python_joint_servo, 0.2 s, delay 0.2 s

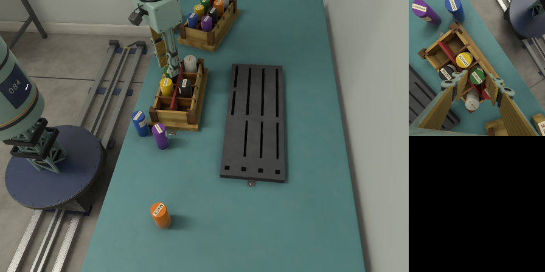R joints -4 36 116 0 27 -42, 710 41 108, 0 0 -100, -72 70 0, 51. Torso joints 155. Camera 968 -684 775, -13 56 -82, 99 14 -5
arm.servo_j([-0.061, 0.634, 2.024, -0.005, 0.480, -0.737])
arm.gripper.move(0.051)
torso.move(0.155)

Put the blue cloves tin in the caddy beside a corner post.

arm.servo_j([-0.003, 0.591, 2.044, -0.004, 0.508, -0.836])
arm.gripper.move(0.059)
